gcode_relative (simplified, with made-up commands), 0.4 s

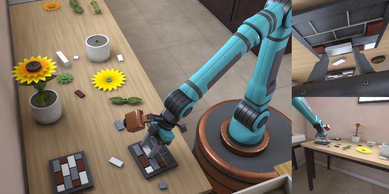R 712 -16 47, 55 -9 -83, 17 99 0, 52. Camera 1146 567 1017, -43 -58 -69, -80 59 0

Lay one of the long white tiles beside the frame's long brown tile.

G91 G1 X1.7 Y-0.5 Z-6.1 A0.1 B1.2 C0.0 S49.9
